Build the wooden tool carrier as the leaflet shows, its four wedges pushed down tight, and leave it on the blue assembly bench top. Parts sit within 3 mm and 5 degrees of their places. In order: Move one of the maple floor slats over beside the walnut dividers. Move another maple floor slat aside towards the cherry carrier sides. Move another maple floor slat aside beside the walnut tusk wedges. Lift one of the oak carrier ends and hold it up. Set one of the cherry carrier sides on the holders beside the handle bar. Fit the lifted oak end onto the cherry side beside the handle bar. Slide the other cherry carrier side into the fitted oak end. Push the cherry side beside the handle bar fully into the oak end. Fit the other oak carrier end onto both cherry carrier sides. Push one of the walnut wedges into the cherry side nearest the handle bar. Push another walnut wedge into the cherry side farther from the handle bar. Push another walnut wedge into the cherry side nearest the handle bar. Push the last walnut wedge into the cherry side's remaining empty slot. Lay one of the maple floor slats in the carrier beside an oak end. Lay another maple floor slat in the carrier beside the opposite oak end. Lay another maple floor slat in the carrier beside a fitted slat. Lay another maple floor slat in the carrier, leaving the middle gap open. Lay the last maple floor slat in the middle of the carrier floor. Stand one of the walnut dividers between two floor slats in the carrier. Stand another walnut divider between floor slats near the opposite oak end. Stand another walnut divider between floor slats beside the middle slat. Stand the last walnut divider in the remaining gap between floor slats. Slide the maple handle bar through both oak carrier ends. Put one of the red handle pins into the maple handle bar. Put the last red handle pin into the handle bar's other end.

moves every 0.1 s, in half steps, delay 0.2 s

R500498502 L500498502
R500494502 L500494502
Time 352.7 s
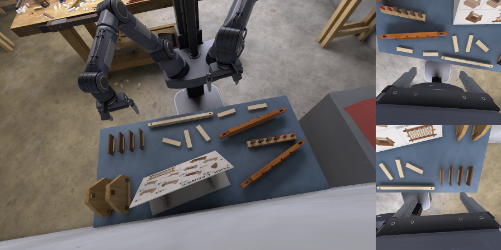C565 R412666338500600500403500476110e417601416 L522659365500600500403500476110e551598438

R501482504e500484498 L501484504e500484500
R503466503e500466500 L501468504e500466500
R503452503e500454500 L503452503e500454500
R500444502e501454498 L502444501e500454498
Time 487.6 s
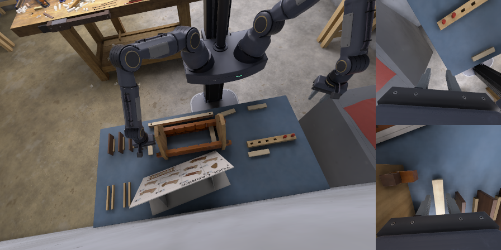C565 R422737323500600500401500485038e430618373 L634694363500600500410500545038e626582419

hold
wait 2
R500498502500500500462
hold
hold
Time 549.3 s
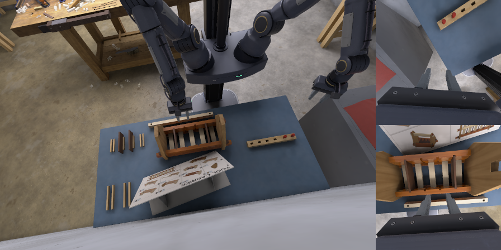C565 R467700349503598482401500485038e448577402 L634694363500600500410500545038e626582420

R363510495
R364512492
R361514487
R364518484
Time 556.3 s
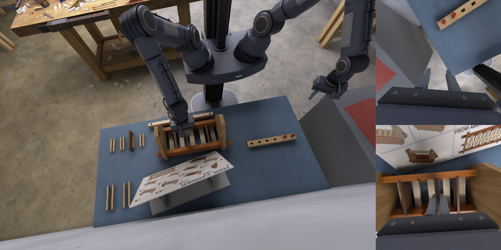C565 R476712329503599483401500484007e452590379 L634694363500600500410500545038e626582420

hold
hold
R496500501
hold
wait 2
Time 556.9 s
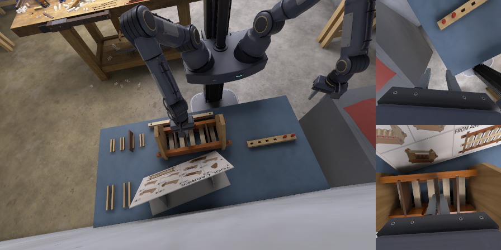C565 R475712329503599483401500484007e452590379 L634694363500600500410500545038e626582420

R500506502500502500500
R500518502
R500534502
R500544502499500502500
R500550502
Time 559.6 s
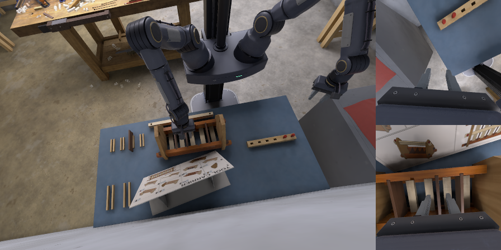C565 R475720331502598483401500485038e455593374 L634694363500600500410500545038e626582420

R432434575
R414446569
R396464553
R383482533
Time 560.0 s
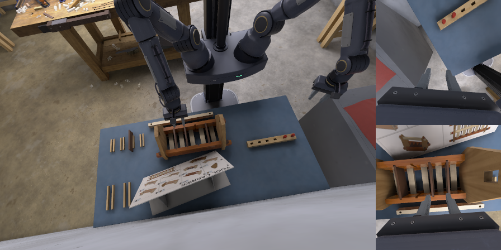C565 R466704343502598482401500485038e448581395 L634694363500600500410500545038e626582420

R374504508
R374520490
R377530477
R381536470e439554480
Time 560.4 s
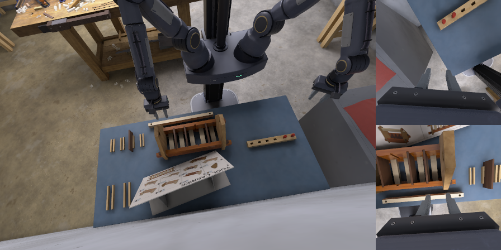C565 R440700350503598483401500485038e439581407 L634694363500600500410500545038e626582420

R388540464e437562477
R389544459
R395546452
R401550450
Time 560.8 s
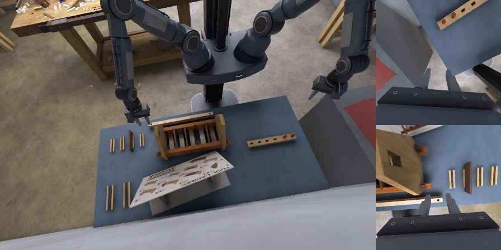C565 R415708344503598483401500485038e426593403 L634694363500600500410500545038e626582420

R414546453
R433540461
R461534475
R483528490
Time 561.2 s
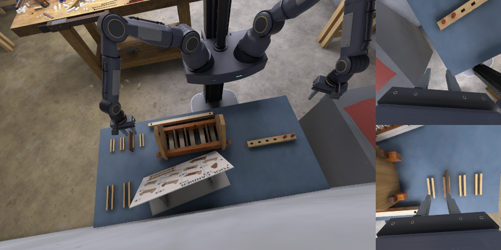C565 R398717335503599483401501485038e418605398 L634694363500600500410500545038e626582420

R498514499
R500502500
hold
hold
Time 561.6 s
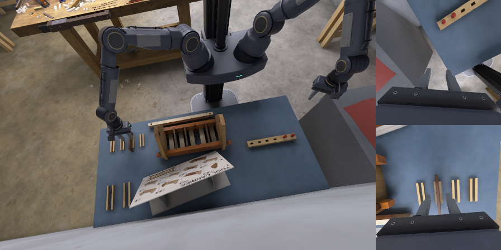C565 R392723331503598483401500485038e416613394 L634694363500600500410500545038e626582420

hold
hold
R502498501
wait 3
R502516500
R503536495
R503544495
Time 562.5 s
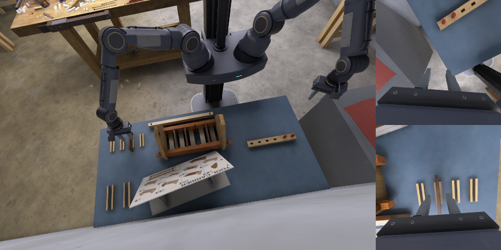C565 R392723331502598483401500485038e416613394 L634694363500600500410500545038e626582420

R503534495
R501516498
R502504500
hold
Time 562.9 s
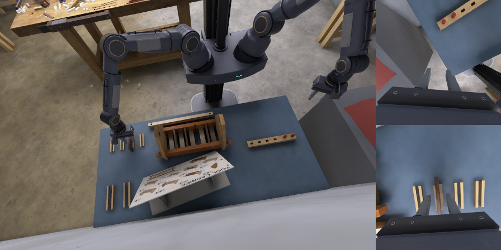C565 R393731330503598483401500485038e414619391 L634694363500600500410500545038e626582420

hold
R500498502500500500462
hold
hold
hold
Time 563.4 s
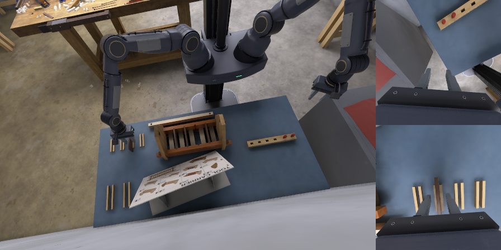C565 R393731330502598483401500485036e414619391 L634694363500600500410500545038e626582420

hold
hold
R503488505
R506472509
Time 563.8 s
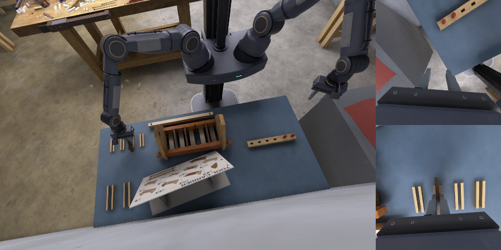C565 R393731330502598483401500485007e414619391 L634694363500600500410500545038e626582420

R520454522
R542440543
R557428564
R566422574
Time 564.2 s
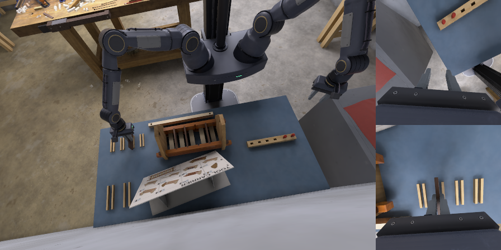C565 R397724334502598483401500485007e417610395 L634694363500600500410500545038e626582420

R573418577
R578418575
R587424567
R595426561
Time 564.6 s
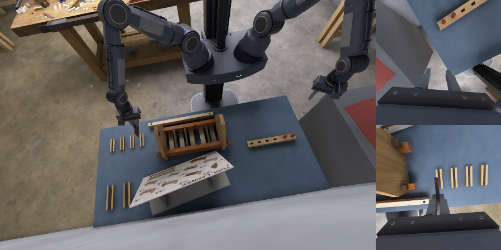C565 R411707349502598482401499485007e427590407 L634694363500600500410500545038e626582420

R603434549
R614442536
R622456517
R628472499
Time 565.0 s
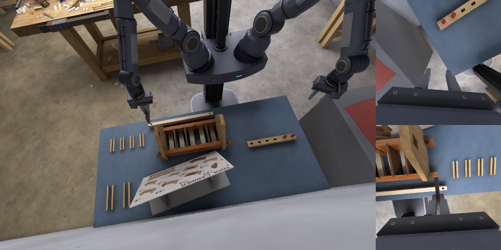C565 R429695358502598483401499485007e439578415 L634694363500600500410500545038e626582420

R629492479
R622510462e486518450
R617528448
R611540440
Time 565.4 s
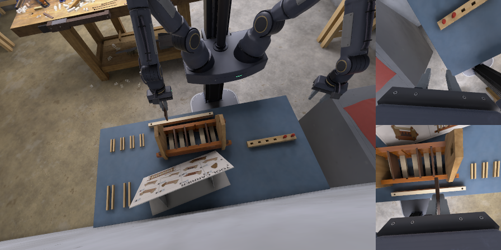C565 R455691357502599483401499485007e448573418 L635694363500600500410500545038e626582419

R601550432
R593556427
R580556433
R568550442
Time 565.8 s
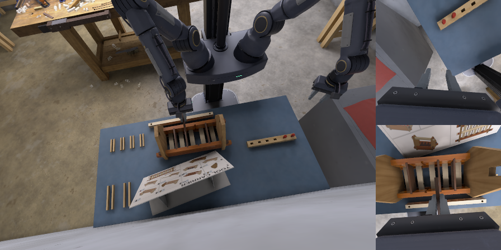C565 R477700343502599483401500485007e445581397 L634694363500600500410500545038e626582420

R549542457
R525530477
R509522494
hold
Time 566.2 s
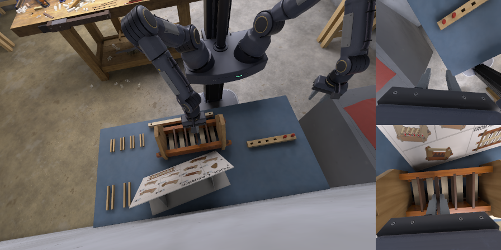C565 R490711332502599483401500485007e453592376 L635694363500600500410500545038e626582420

hold
hold
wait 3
R498500500
hold
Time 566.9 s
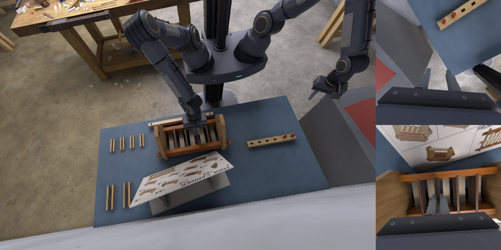C565 R490712332502598483401500485007e454592375 L635694363500600500410500545038e626582420

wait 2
R499506502
R499518502499500502500
R499534502e508522475
R500544502e509530469
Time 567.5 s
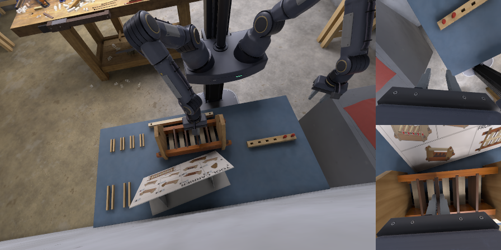C565 R490713332502598483401500485007e454593375 L634694363500600500410500545038e626582420

R498552500e514534466
R498550500
R499540502
R499524502
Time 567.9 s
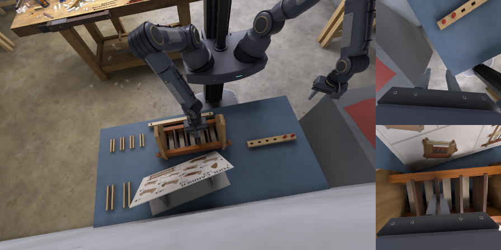C565 R490723332502598483401499485007e456598369 L634694363500600500410500545038e626582420

R499510502
hold
hold
R499500502500500500531
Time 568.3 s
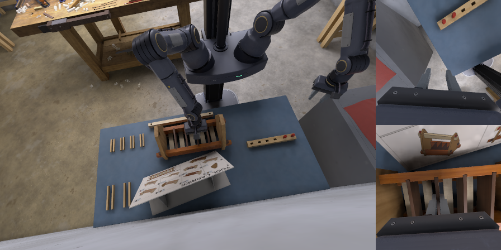C565 R490727332502598482401499485007e459601365 L635694363500600500410500545038e626582420

hold
hold
hold
hold
hold
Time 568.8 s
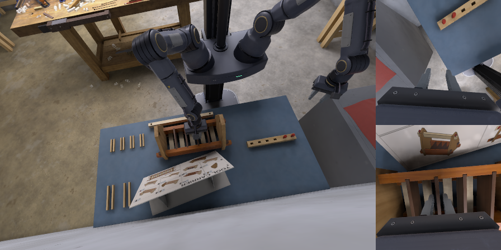C565 R490728332501598482401499485037e459601365 L634694363500600500410500545038e626582420

R500488502 L488500503498502500500
R499468506 L466504504498504500500
R495442512 L434512508496508501500
R489418515502500500500 L400518512493514504500
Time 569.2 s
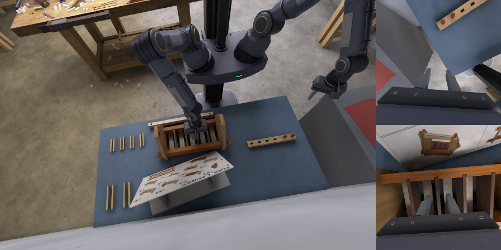C565 R490726332501598482401499485038e459601366 L633694363500600500411500545038e626582420

R475404514504500499500 L378522514491518506500
R449400511506500501500 L368522514491518506500
R426402502509500502500 L366524515491518506500
R412406493511500501500 L364524515491520506500
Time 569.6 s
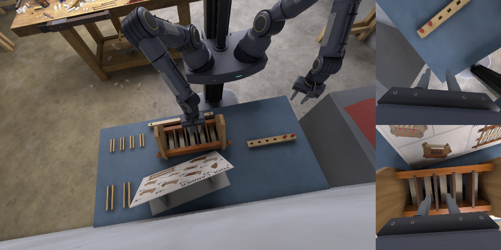C565 R486709334502599484401499485038e452591377 L612698365497600495416500554038e623580419

R403414483510500500500 L362522516491520506500
R398424478510500500500 L361520514492520508500
R400438477511500501500e474500527 L361520514492520508500
R405452484513500503500 L361520514492520508500
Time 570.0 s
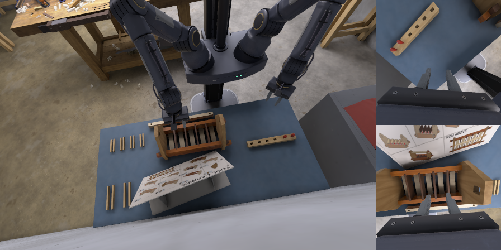C565 R465689332501600492401500485038e443584396 L580704368491599489425500566038e611580408

R426472492511500501500 L361518514492522508500
R450486498509500502500 L363516513492522510500
R471492501 L361516512492522510500
R488496503 L364516509492522510500
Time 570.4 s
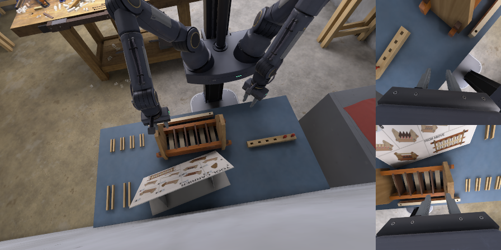C565 R449682329500600499401500485038e439585397 L551708371483598486436500577038e589580398

L361518505493522512500
L362520501493522512500
L363524495493524512500
L364526492493524512500
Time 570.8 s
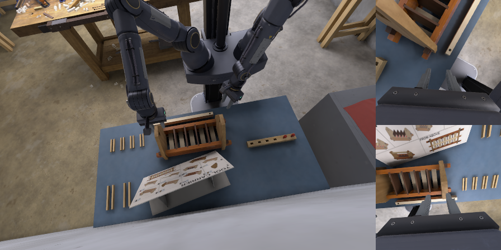C565 R447681329500600500401500485038e439585397 L526712372475596485447500585038e571582395

L367528488493524514500
R502498501 L368530483495524514500
L367532477495524514500
L368532475495524514500e475590442
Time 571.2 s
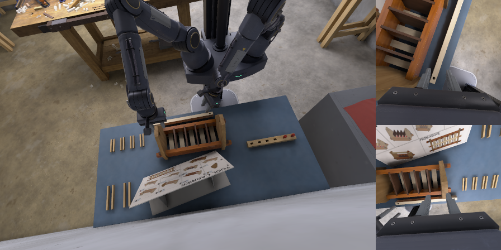C565 R448681329500600500401500485038e439585397 L498718370465592486463500593038e553591391

L379530476495522514500e486594444
L396526478497518513500
L417520481497516511500
L445512487498510507500
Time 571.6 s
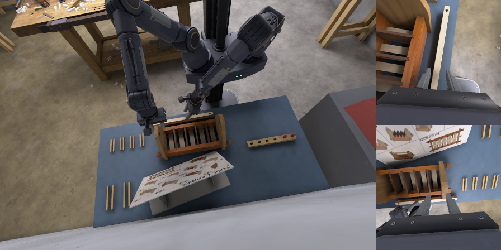C565 R448682329500600500401500485038e439585397 L471725366455589490478500598038e547609381

L471504491499506504500
L491500496
hold
hold
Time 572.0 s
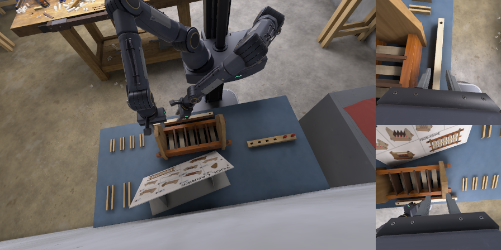C565 R448682329500600500401500485038e439585397 L461727364451587493485500599038e546622375

hold
hold
R503498503 L503498503
R505498503 L505498503
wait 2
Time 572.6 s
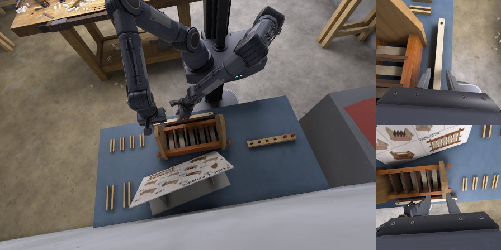C565 R448682329500600500401500485038e439585397 L461727364451587493485500599038e546622375

hold
L494510501
L487524499
L483536498
L481538498
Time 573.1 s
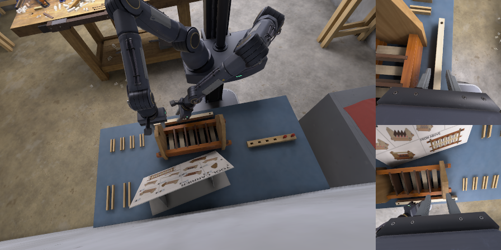C565 R448682329500600500401500485038e439585397 L460729364451587493485500599038e545624375

L484532500
L489520499
L496508499
L500502502
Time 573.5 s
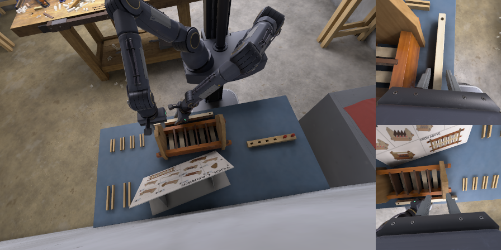C565 R448682329500600500401500485038e439585397 L457736363451587493485500599038e541631375

hold
hold
L500498502498500500462
hold
hold
